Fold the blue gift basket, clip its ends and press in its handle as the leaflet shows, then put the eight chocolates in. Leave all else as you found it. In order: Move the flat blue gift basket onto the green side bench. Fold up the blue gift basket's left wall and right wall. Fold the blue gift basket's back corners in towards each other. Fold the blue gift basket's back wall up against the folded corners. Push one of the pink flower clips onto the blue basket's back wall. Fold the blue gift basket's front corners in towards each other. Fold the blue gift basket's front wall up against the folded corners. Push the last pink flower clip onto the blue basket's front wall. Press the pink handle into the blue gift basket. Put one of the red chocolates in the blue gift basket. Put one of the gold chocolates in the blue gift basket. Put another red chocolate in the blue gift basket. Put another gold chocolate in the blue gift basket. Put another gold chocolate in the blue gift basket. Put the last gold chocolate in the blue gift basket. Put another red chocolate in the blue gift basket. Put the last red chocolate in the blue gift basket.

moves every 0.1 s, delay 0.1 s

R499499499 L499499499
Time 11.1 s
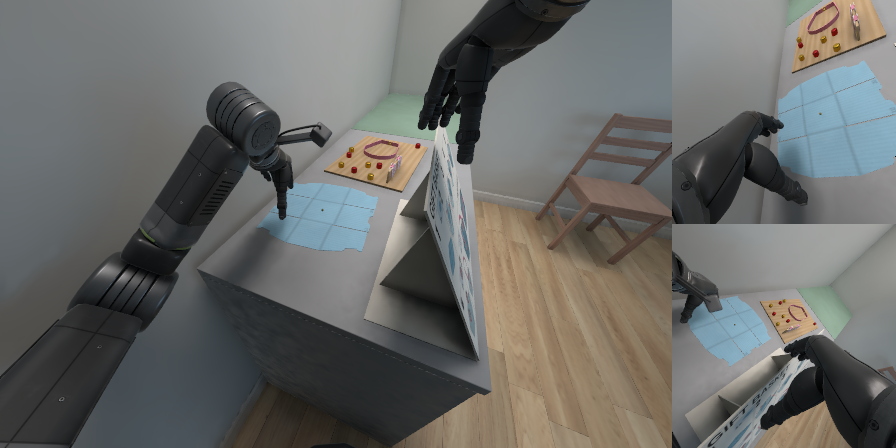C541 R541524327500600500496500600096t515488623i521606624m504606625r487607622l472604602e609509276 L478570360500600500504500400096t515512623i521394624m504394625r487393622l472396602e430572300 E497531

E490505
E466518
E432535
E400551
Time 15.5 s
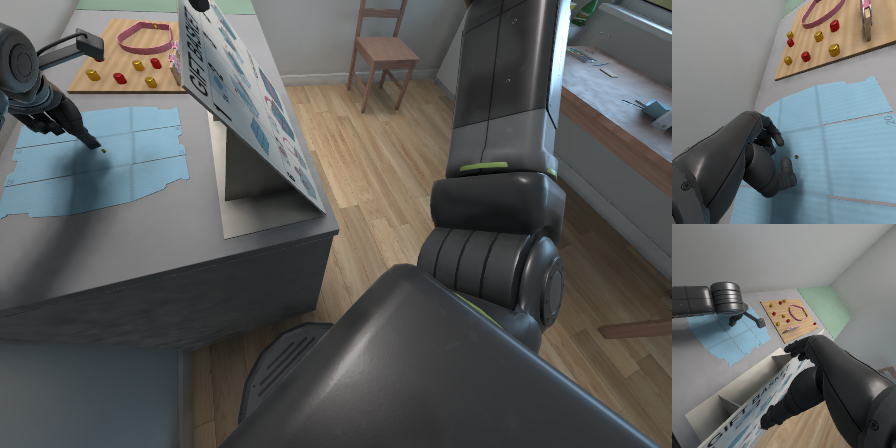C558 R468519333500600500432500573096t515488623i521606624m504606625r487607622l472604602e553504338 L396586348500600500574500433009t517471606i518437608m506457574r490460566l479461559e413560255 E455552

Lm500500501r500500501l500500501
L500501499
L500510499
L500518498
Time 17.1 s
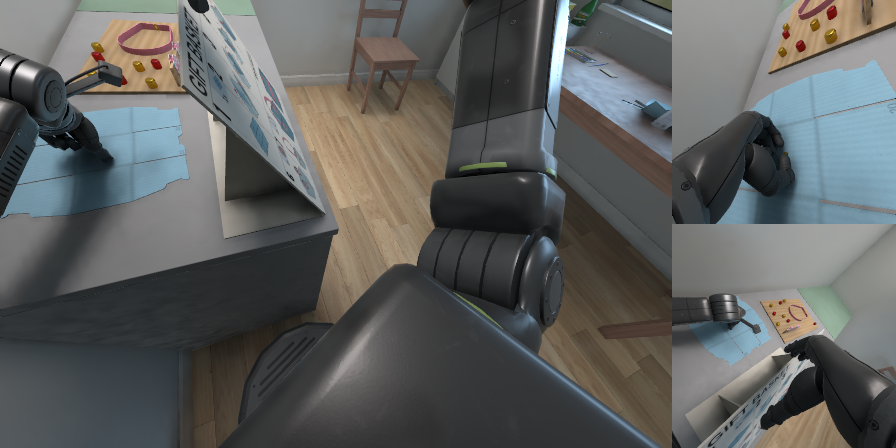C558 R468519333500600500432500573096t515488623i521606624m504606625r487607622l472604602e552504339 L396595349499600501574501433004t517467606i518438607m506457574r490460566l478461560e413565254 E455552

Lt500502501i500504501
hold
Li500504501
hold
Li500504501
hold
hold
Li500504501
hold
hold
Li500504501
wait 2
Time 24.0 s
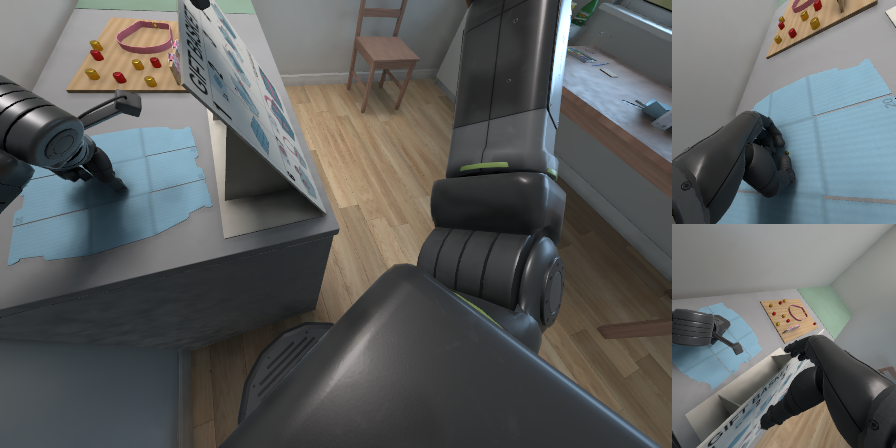C558 R468518333500600500432500573096t515488623i521606624m504606625r487607622l472604602e553504339 L411595330500600500574500433005t517468607i518438608m506457574r490459565l479461559e401565240 E455552

hold
Lt500497500i500504500
Lt500496500
Li500504501
Lt500501500i500504501
Lt500502500i500505501
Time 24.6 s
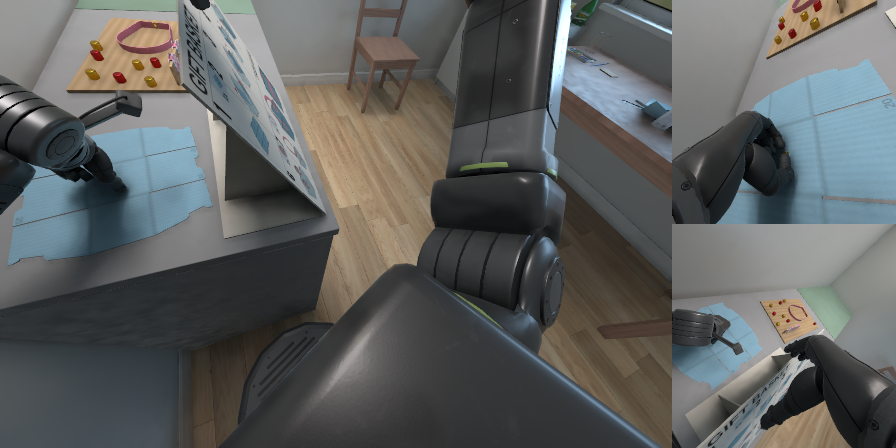C558 R468518333500600500432500573096t515488623i521606624m504606625r487607622l472604602e553504339 L411595330500600500574501433001t517465607i518442608m507457574r490460566l479461559e401565240 E455552

hold
Li500505500
Lt500499499i500501499
Lt501496498i501503498m500500499r500500499l500499499
L501502498t501493497i501504497m500500497r500500497l501499498
Lt501495498i501504499l501499497
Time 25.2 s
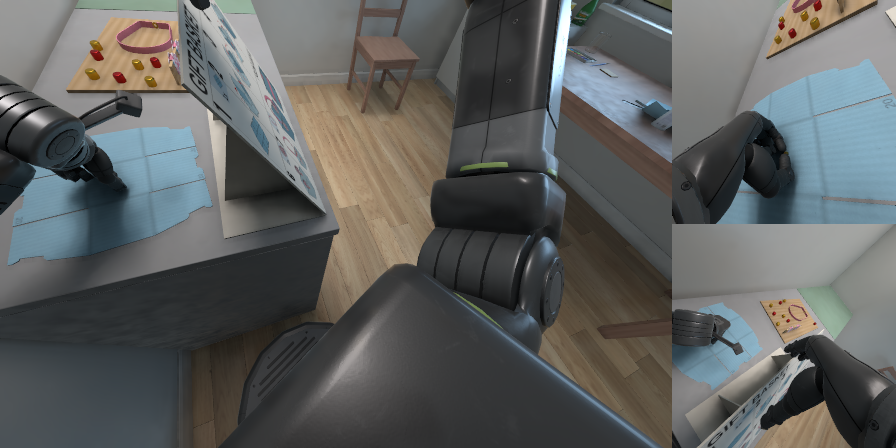C558 R468518333500600500432500573096t515488623i521606624m504606625r487607622l472604602e553504339 L411595330500600500574500433000t517465605i519447606m507457573r490460565l478461559e401565240 E455552

Lt501497499i500502500m500500497r500500497
Lm500500497r500500497l500500498
Lm500500497l500500498
Lm500500497r500499498
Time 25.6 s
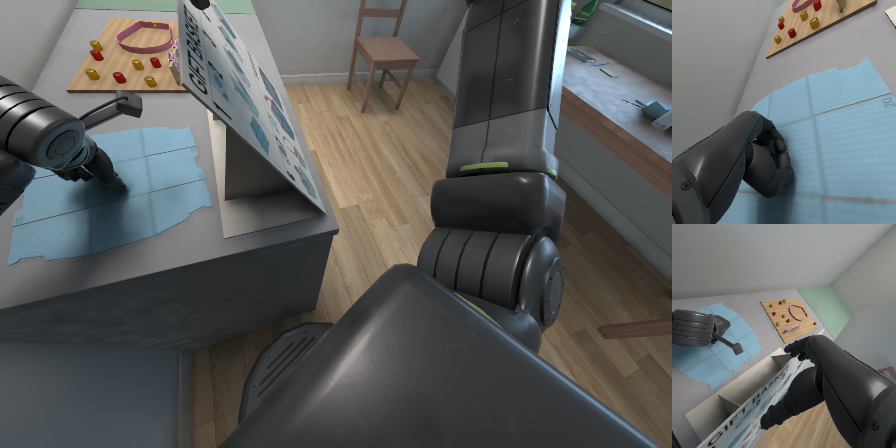C558 R468518333500600500432500573096t515488623i521606624m504606625r487607622l472604602e553504339 L411595330500600500574500433000t518464605i519448606m507457569r490460561l479460556e401565240 E455552

hold
L500499499
L500496499
L500493499
L501490499t500496499i500503499l500499499
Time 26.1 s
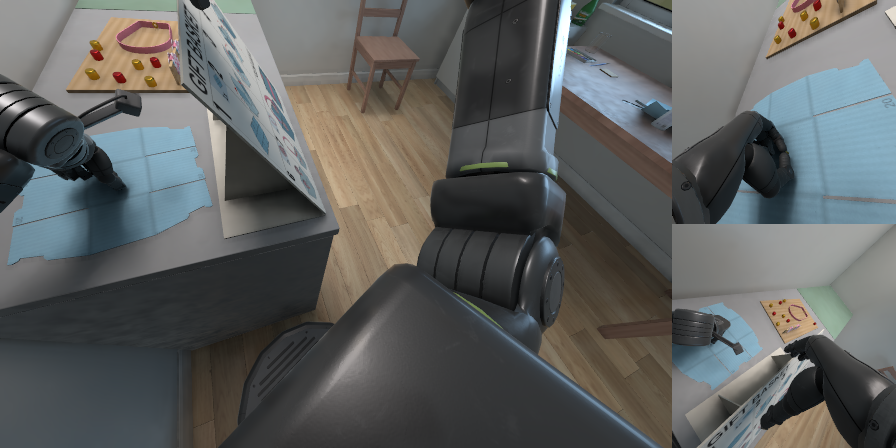C558 R468518333500600500432500573096t515488623i521606624m504606625r487607622l472604602e553504339 L411595329500600500574500433000t518464605i519448607m507457567r490459560l479460555e401565240 E455552

L501486498t500498500i500502500m500499499r499499499
L500481498
L500474499t500497500i501503499
L500468499t500497499
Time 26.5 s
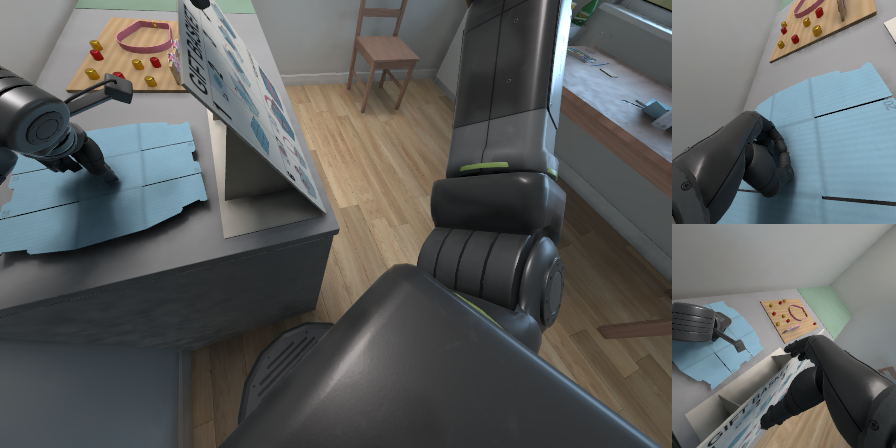C558 R468518333500600500432500573096t515488623i521606624m504606625r487607622l472604602e553503338 L411589329500600500574500433000t518464606i519448608m507456566r490458559l478459554e401563241 E455552

L500464499m500500501e500478505
L500463499i500503498
L500465499
L501470499e502479504
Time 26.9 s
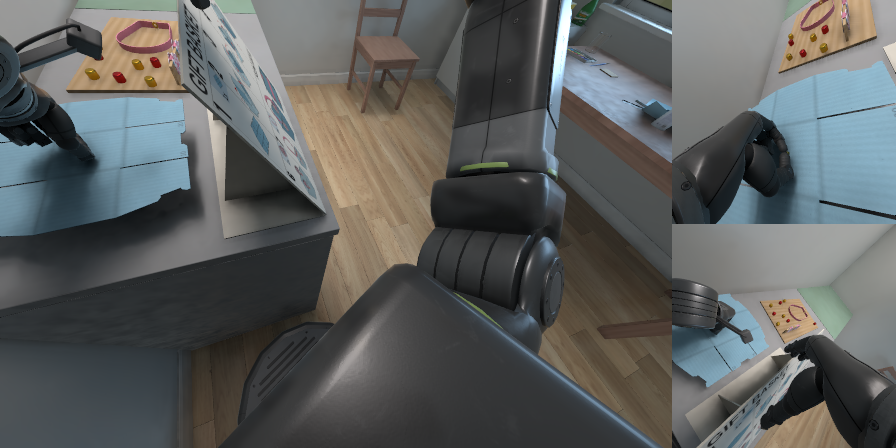C558 R468518333500600500432500573096t515488623i521606624m504606625r487607622l472604602e553503338 L411575329500600500574500433000t517464607i519448608m507456567r490458559l478459554e401555243 E455552

L500480499e500483501
L500490498
hold
hold
